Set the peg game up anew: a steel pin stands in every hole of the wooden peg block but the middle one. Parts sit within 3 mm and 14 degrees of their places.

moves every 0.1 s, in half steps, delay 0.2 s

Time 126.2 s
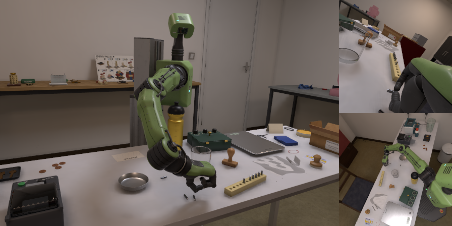C514 R535606435527595519588468536000t518537606i519554608m506544567r490541560e486537476

R537490528473464467500r500501499
R536486527472466464500m500500499r500500499
R533484523472466464500
R531482522469468465500
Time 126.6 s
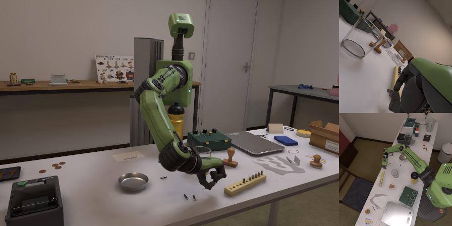C514 R545604441545589509565460564000t518537606i519554608m506545565r490542558e485537476

R531482518468472464500
R534484517466476463500
R538488514466478463500
R543490513463480463500t500502499i500497498r500500501
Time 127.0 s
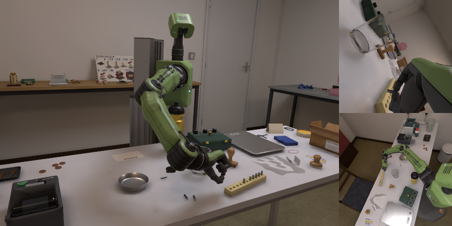C514 R553600445566575503537464586000t518537606i519554608m506544565r490542558e485537476

R546494512462484465500m500500502
R544496511463486468500r500499502
R536496509468490475500m500500502
R527498508476494482500
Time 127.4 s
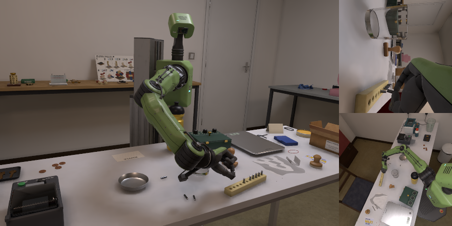C514 R562597447584554496516482597000t518537606i519554608m506544565r490542558e485538476

R515498506487496490500
hold
hold
R500500500500500500500
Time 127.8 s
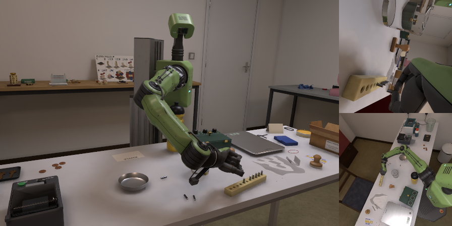C514 R569596449591541492509498600000t518537606i519554608m506544567r490541560e485539476

R500502500
R499512502502504501500
R498524503503508502500
R498528503503510504500
R499526502503510504500
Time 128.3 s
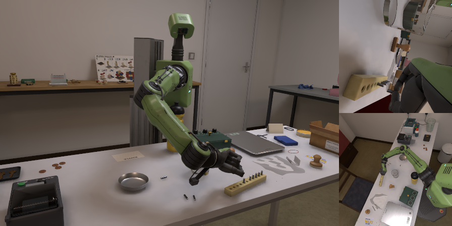C514 R569597449591541491510498599000t518537606i519554608m506544567r490541560e484540476

R502520501503508504500
R502516501501508503500
R500512500502506501500
R500510500502504501500
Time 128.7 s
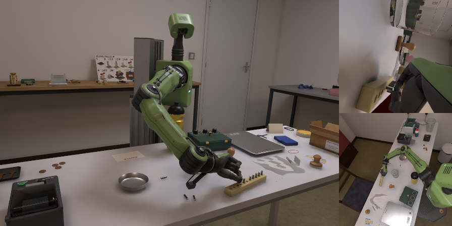C514 R568603449589543486517497598000t518537606i519554608m506544567r490541560e483542477

R500506500
R502504501500502500500
R502502501
hold
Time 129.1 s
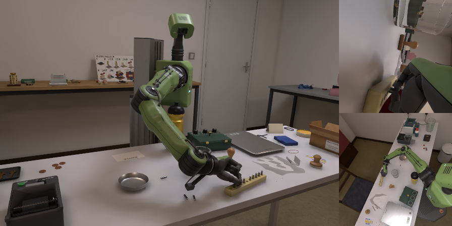C514 R568605449588544483521496598000t518537606i519554608m506544567r490541560e482544477

hold
Rt500501500i500499499
Rt500499500i500499500
Rt500498500i500502500
Rt500497500i500503500
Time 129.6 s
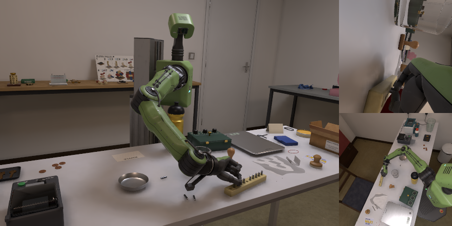C514 R569605449588544483521496598000t518537606i519554608m506544567r490541560e482544477

Rt500496500i499507500m500500501r500500501
R500500500t500498500i499505500m500500502r500499504
Rm500500502r500499505
Rm500500502
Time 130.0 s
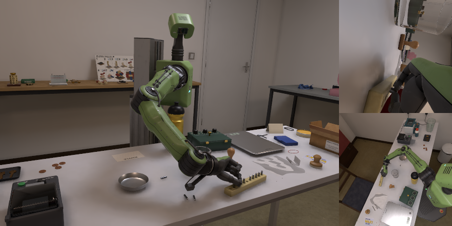C514 R569605449588544483521496598002t518534606i519557608m506544567r490541560e482544477

R497492501502498501500m500500502r500500502
R493480501504492500500m500500502r500500501
R484474491510494503500m500500502r500500501
R475478475518504512500m500500502
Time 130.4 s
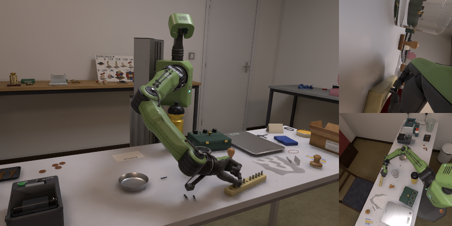C514 R568605449588544483521496598004t518533606i518560608m506544570r490540565e482544477

R464484462525514521500m500500502
R456492452531522526500m500500502
R456498452534528530500m500500502
R458502456533530532500
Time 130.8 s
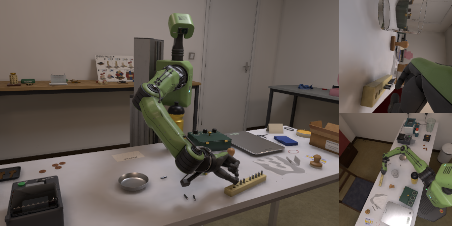C514 R563601444584553488523485596004t518533606i518561608m506544572r490540566e484541477

R463508463531532531500
R468512471531532531500
R470514476531532531500
R475516479531534531500
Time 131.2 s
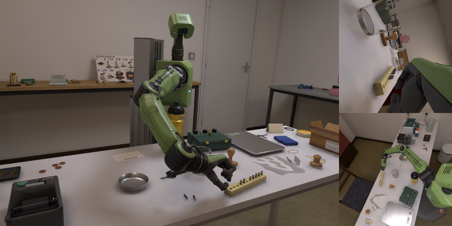C514 R553602435566574487548471583004t518533606i518561608m506543574r490540566e484539476

R477516483530534533500
R479512484528534532500
R479508484528534532500
R477504485528534532500
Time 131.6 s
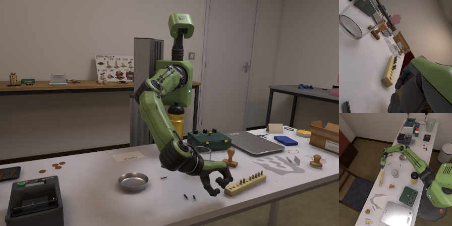C514 R546606431544589492574469560004t518533606i518561608m506544574r490540566e486537476

R473502487528534532500
R472502489529534530500
R468500491529534530500
R464500491528534532500
